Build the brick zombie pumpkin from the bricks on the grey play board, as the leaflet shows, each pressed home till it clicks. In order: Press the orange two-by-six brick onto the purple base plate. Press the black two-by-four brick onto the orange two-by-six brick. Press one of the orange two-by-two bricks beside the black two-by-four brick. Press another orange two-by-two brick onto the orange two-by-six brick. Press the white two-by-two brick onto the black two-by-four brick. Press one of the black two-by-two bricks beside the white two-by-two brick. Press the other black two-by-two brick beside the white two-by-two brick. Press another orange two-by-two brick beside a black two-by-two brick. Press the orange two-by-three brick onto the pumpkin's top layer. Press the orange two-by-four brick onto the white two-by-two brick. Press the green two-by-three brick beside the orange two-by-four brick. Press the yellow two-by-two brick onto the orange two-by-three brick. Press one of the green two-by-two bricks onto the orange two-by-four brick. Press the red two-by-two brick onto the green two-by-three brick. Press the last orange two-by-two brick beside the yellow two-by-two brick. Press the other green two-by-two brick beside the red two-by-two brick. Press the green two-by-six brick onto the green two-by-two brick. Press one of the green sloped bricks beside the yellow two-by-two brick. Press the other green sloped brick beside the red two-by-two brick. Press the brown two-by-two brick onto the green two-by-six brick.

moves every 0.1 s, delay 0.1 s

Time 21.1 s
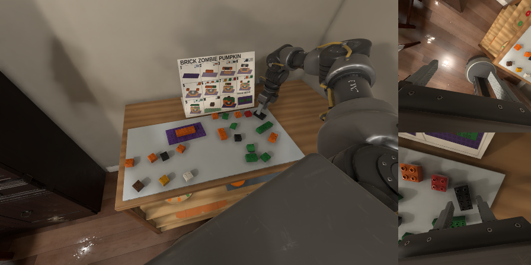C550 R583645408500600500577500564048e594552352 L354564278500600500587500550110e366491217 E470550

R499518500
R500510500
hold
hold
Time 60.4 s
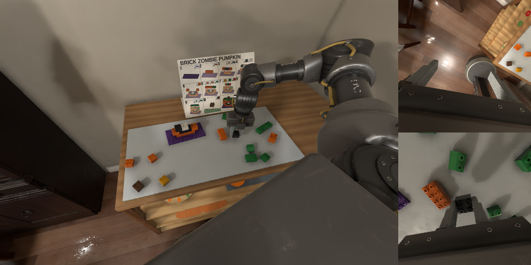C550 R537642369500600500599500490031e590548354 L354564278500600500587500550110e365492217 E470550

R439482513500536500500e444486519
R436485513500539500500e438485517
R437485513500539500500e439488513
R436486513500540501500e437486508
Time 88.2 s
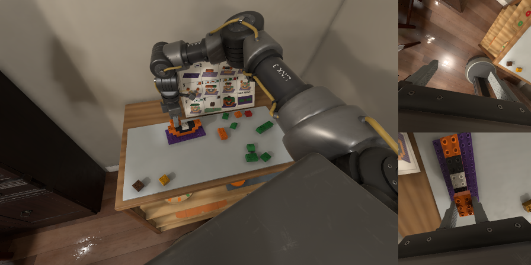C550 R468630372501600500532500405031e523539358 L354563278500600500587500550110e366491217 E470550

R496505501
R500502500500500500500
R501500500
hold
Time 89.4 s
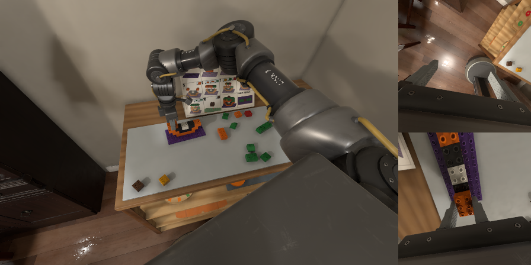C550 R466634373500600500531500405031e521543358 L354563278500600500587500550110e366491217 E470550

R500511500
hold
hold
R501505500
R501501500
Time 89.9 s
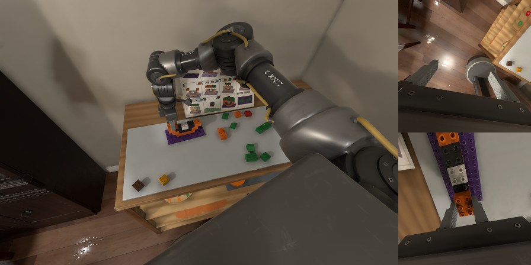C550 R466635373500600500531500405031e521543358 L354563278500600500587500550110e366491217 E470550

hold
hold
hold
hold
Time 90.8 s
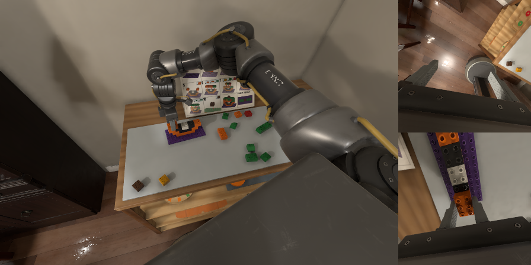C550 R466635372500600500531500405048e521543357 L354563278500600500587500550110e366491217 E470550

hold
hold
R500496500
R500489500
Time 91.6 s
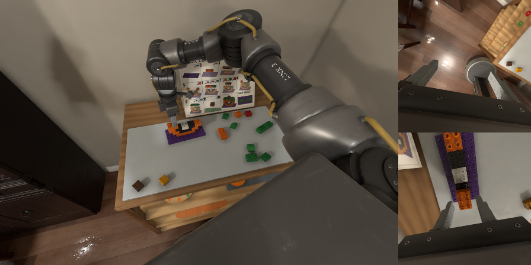C550 R472622373500600500546500411048e527533358 L354563278500600500587500550110e366491217 E470550

R556498501499465500500
R561513502499462500500
R561523502500461500500
R560525501500461499500
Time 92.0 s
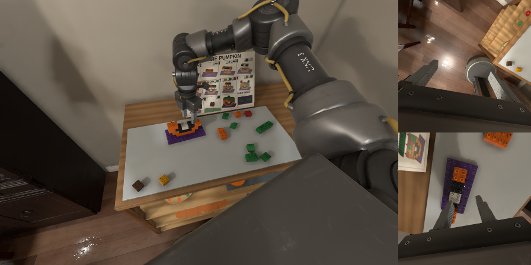C550 R495627373499600500584501446048e547530360 L354563277500600500587500550110e366491216 E470550

R558524500500462499500
R558524500500462500500
R556525501500462500500e553520497
R552525501500461500500e547525496
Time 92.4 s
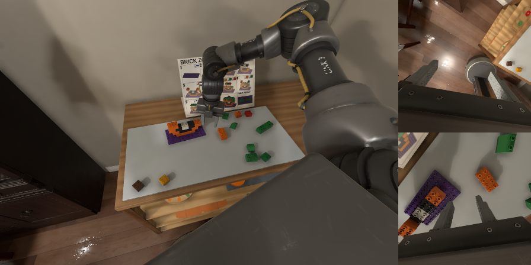C550 R518636373500600500600500494048e567535360 L354563278500600500587500550110e366491217 E470550

R539522501500467500500e538525495
R524517501500476500500e521518497
R512512500500487499500
R504505500500494500500
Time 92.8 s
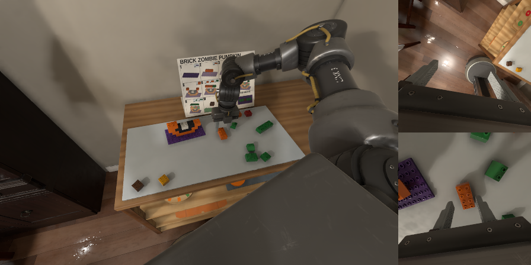C550 R526643373500600500597500523048e577544358 L354564278500600500587500550110e365491216 E470550

hold
hold
hold
R500508500
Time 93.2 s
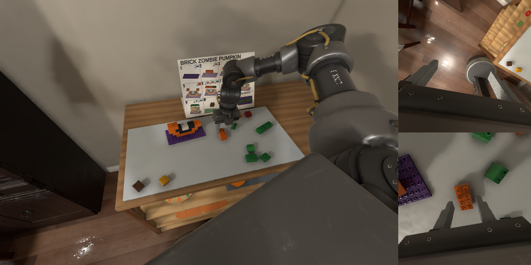C550 R527644373500600500597500524048e578544358 L354564278500600500587500550110e365492216 E470550

R499517500
R499521500
R500518500
R501511500
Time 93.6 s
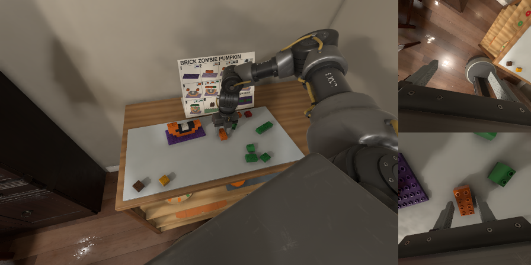C550 R527651373500600500597500524048e576548359 L354564277500600500587500550110e365492216 E470550

hold
hold
hold
hold
R500500500500500500460
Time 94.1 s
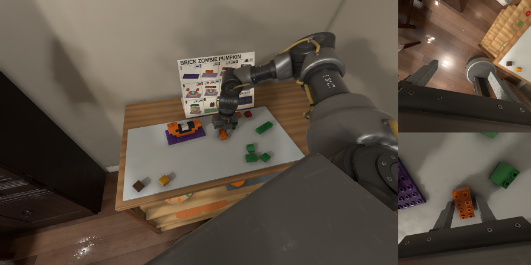C550 R527652373500600500597500524048e576549359 L354564278500600500587500550110e365492217 E470550

R500500500500500500460
R500499500500500500460
R500499500500500500462
hold
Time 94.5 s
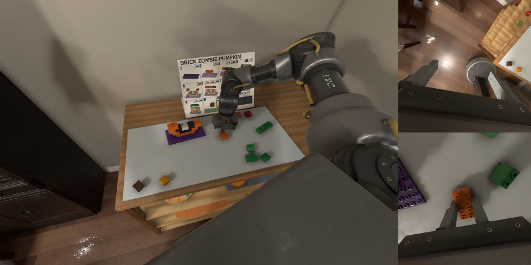C550 R527651373500600500597500524031e576549359 L354564278500600500587500550110e365492217 E470550

hold
R500497500
R500492500
R496482500500503500500
R491472500500509500500
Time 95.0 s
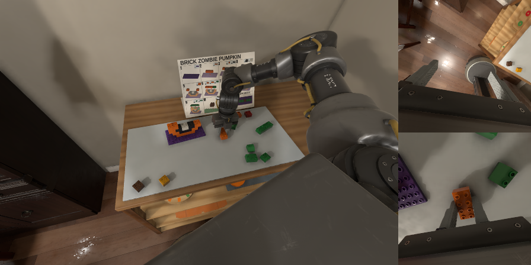C550 R526648373500600500597500523031e577547359 L354564278500600500587500550110e365492216 E470550

R481466501500518499500
R470467502500528499500
R461473503500535499500e467485505
R457479503500538500500
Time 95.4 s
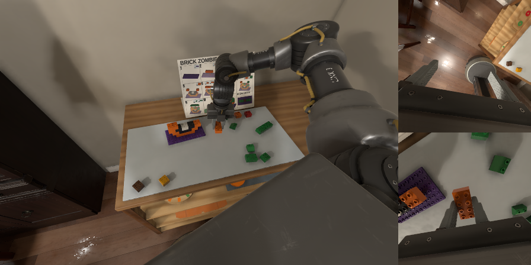C550 R516636374500600500599500489031e569541360 L354563278500600500587500550110e366491217 E470550

R455483503500539500500
R454485503500539500500
R454488503500538500500e454489501
R453488503500538500500e454489499
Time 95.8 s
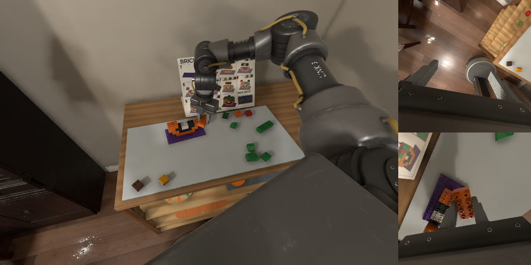C550 R496628376500600500577500437031e553538361 L354563277500600500587500550110e366491217 E470550

R454488504500539501500e458494498
R458493502500539501500e459497496
R468498502500533500500e466496495
R480503502501524500500
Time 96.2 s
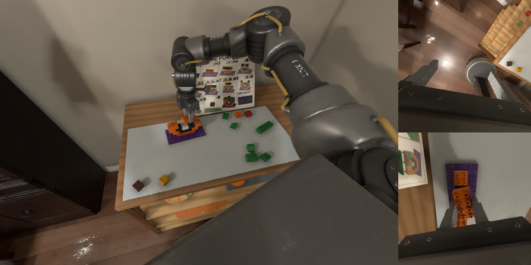C550 R482626377500600500543500410031e537535360 L354563278500600500587500550110e366491217 E470550

R492505501500514500500
R498504500
hold
hold
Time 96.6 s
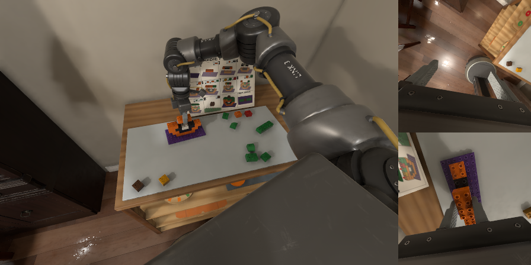C550 R480628377500600499531499405031e534536360 L354563278500600500587500550110e366491216 E470550

hold
R500505500
R500510500
R499514500
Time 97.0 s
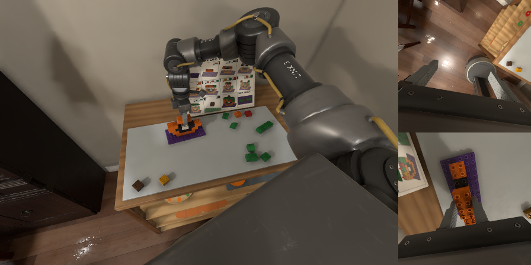C550 R480629377500600499531499405031e534538360 L354563278500600500587500550110e366491217 E470550

R498512500
R498510499
R499507500501501500500
R500507500
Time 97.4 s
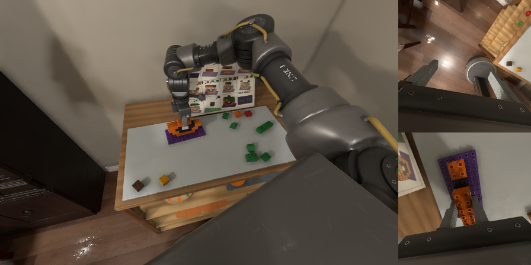C550 R480633377500600500531500405031e533540360 L354563278500600500587500550110e366491217 E470550

R500508500
R500512500
R500514500
R500514500499500500500
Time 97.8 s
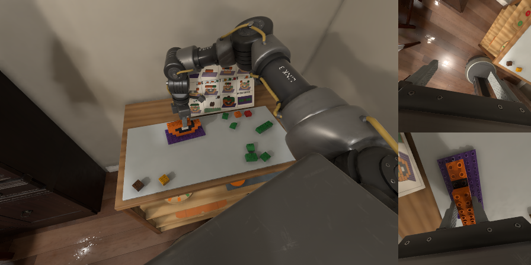C550 R479635378500600501531501405031e533542361 L354563278500600500587500550110e366491217 E470550

R500511500
R500508500
R500505500
R500503500
R500502500
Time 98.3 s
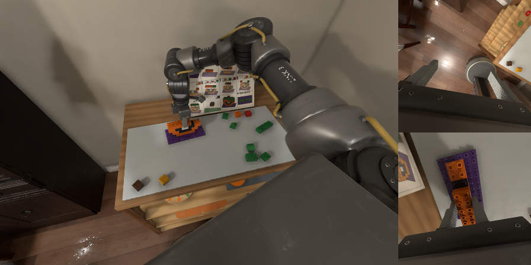C550 R479635377500600501531501405031e533541361 L354563278500600500587500550110e366491217 E470550

hold
hold
R500500500500500500500
hold
hold
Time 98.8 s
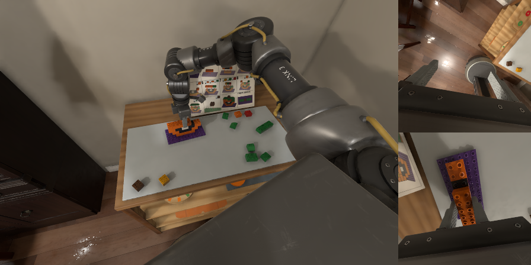C550 R480635377500600501531500405031e533541360 L354563278500600500587500550110e366491217 E470550

hold
R500500500500500500517
hold
hold
hold
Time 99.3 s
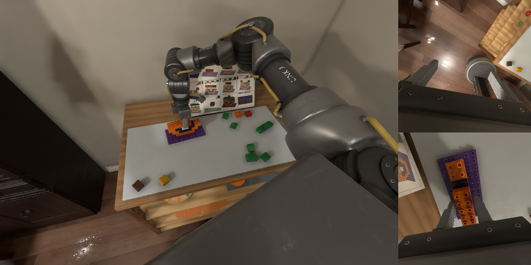C550 R480635377500600501531501405048e533541360 L354563278500600500587500550110e366491217 E470550

R500500500
hold
R500498500
R500491500499500500500
R503479498
R511462495500501500500e516471498
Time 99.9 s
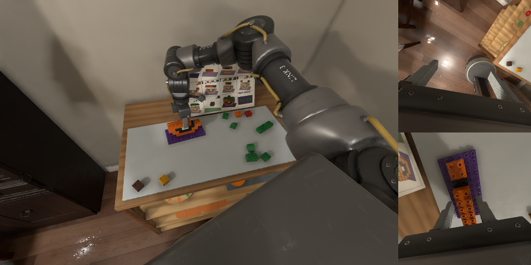C550 R480630376500600500531500405048e534539360 L354563277500600500587500550110e366491216 E470550

R524457488500502500500e528462497
R542471480500504500500e547471499
R557493472500505500500e559490501
R564510469499505500500e564505501
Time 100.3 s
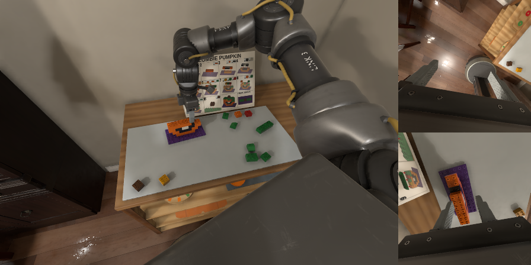C550 R494620370500600501527501404048e550529360 L354563278500600500587500550110e366491217 E470550

R564518469499505500500e561510498
R563521469499505500500
R563521469500505500500
R563520468499505499500
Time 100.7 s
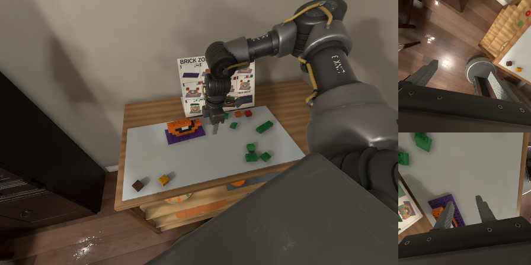C550 R518627358499600501520501402048e574534358 L354563278500600500587500550110e366491217 E470550

R563520469499505499500
R563520469499505500500
R561521470500505500500
R555521472500505500500
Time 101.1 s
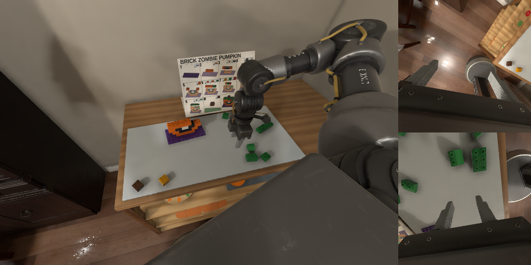C550 R542635345499600500513500401048e598542349 L354563278500600500587500550110e366491216 E470550

R544520477500505499500
R530517485
R517513492500502499500
R506507498500501500500
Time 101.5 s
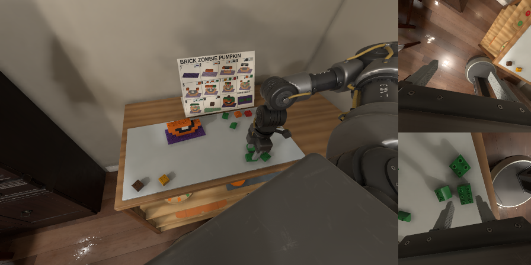C550 R555642339500600500509500400048e610548341 L354563278500600500587500550110e366491217 E470550

hold
hold
hold
R500499500500500500491
hold
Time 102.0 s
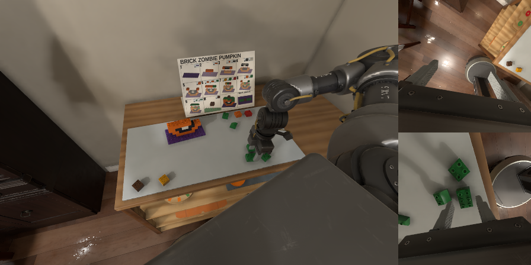C550 R556642339500600500508500400043e611549341 L354563278500600500587500550110e366491217 E470550

hold
hold
R500501500
R500504499
R499508499
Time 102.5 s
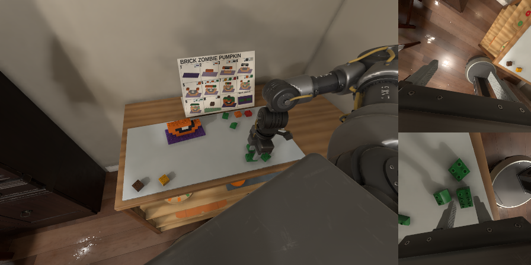C550 R556643339500600500508500400039e611549341 L354563278500600500587500550110e366491217 E470550

R500512499
R500515500
R500516500
R500514500
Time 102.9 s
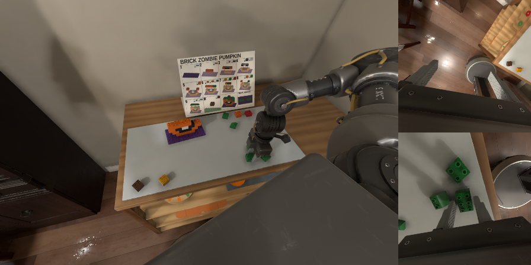C550 R556649338500600500508500400039e610552342 L354563278500600500587500550110e366491217 E470550

hold
R500502500
hold
hold
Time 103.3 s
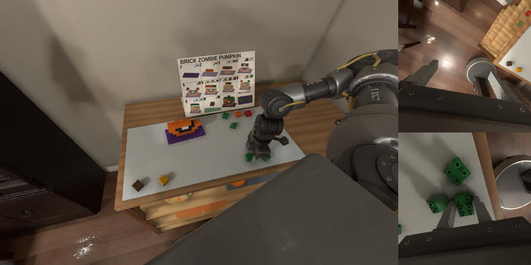C550 R556650339500600500508500400039e609552342 L354563278500600500587500550110e366491217 E470550

R500500500500501500461
hold
hold
hold
hold
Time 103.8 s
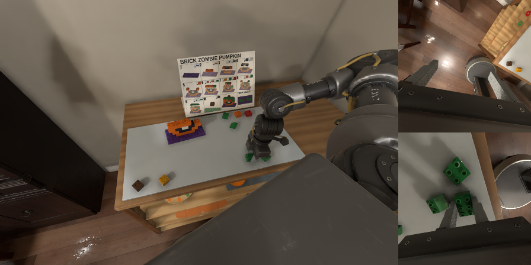C550 R556650339500600500507500400031e609552342 L354563278500600500587500550110e366491217 E470550

hold
R500497500
R499489500
R495479503500499500500
R484467511
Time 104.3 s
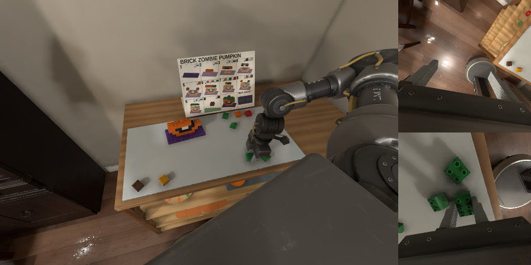C550 R555645339500600500508500400031e610551342 L354563278500600500587500550110e366491217 E470550

R470462520500497500500
R456466530500496500500
R447476536500494499500
R442483540500494500500e441481528
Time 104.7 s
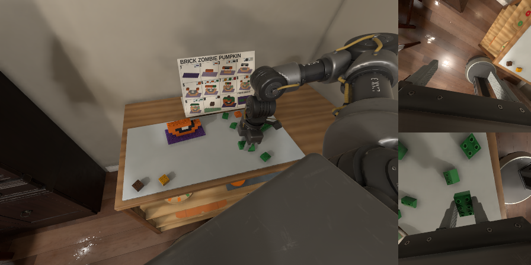C550 R538633351500600500514500401031e596543350 L354563278500600500587500550110e366491217 E470550

R441487540500494500500
R442488540500494500500
R442488539500494500500
R441487539501494501500
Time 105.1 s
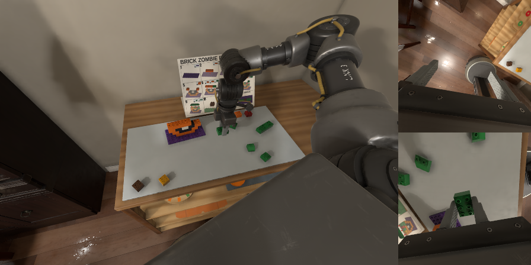C550 R518629365501600499521499402031e573538359 L354563278500600500587500550110e366491217 E470550

R444489538501494501500e443489507
R448491535501494501500e444492504
R457495530501494500500
R472503519501496500500
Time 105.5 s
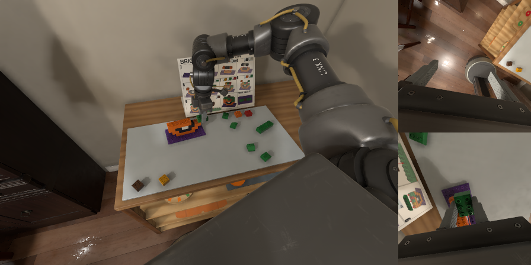C550 R496625380500600499530499405031e552535361 L354563278500600500587500550110e366491217 E470550

R486507510
R496506504
R500502501500499500500
R501501500500499500500
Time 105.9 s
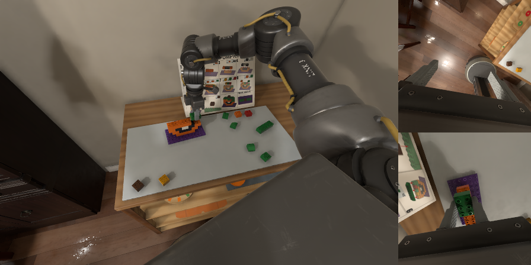C550 R493627381500600500531500405031e547536361 L354563278500600500587500550110e366491217 E470550

hold
hold
R501504500
R501509500
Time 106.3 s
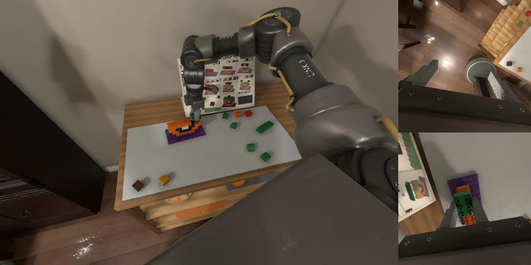C550 R494628381500600500531500405031e547537361 L354563278500600500587500550110e366491217 E470550

R500512500
R498512500
R498510500
R499508499
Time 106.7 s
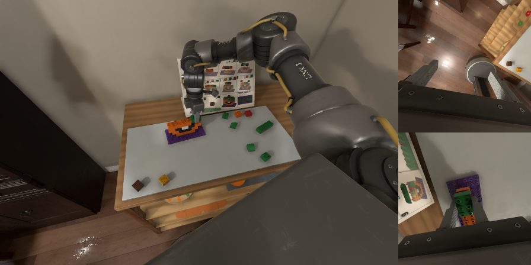C550 R493632381500600500531500405031e546540362 L354563278500600500587500550110e366491217 E470550

R499507500
R500507500
R500508500
R500511500
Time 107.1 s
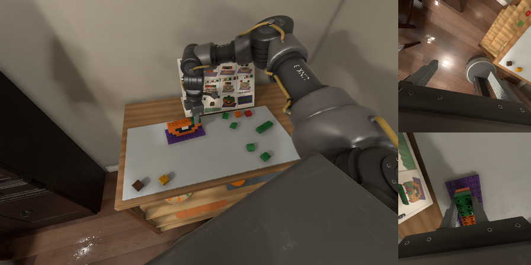C550 R493634382500600500531500405031e545541362 L354563278500600500587500550110e366491217 E470550

R500512500
hold
R500506500
R500502500
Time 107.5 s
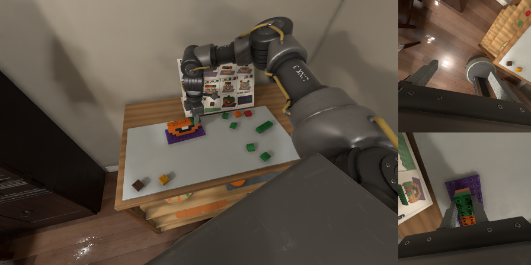C550 R493634382500600501531501405031e545541362 L354563278500600500587500550110e366491217 E470550

R500501500
hold
hold
R500501500500500500517
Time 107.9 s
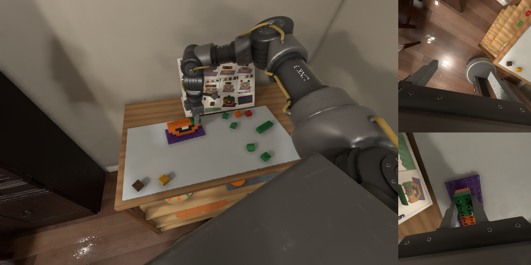C550 R493634381500600500531500405031e546541362 L354563278500600500587500550110e366491217 E470550

hold
hold
hold
R500499500
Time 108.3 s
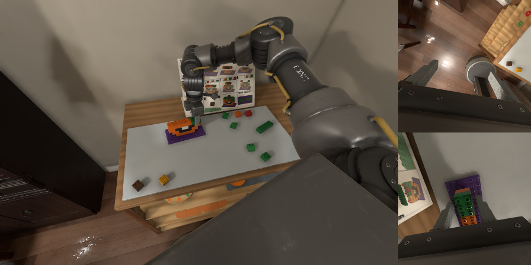C550 R493635381500600500531500405048e546541362 L354563278500600500587500550110e366491217 E470550

R500493500
R500486499
R498471495500499500500
R495459488500497500500e501468495
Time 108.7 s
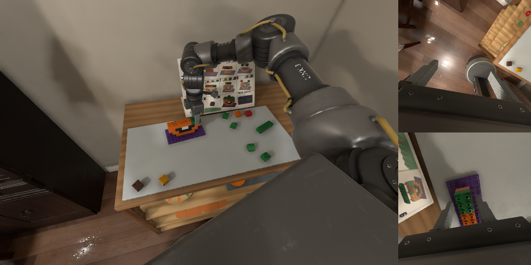C550 R493627380500600500532500405048e546538361 L354563277500600500587500550110e366491216 E470550

R488463473500494500500e495464493
R480479456500492500500e489475494
R476500444499491500500e481491496
R474512443499490500500e476503498
